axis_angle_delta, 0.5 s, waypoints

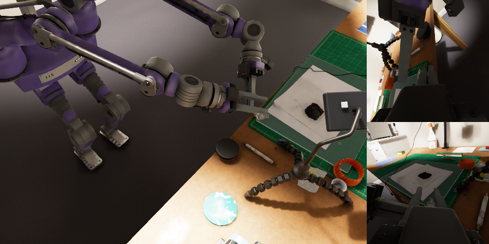R 775 228 69, 68 66 -31, 61 -75 -25, 28. L 734 227 30, 53 -68 -50, -72 -6 -69, 1. Camera 978 -349 762, -40 43 -81, 74 67 0

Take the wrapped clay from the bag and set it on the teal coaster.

right position: 0.0 0.3 -0.7; rotation: -1.00 -0.01 0.04 8.3
left position: 0.0 0.2 -0.4; rotation: 0.96 0.10 -0.26 0.1; gripper: 0.0
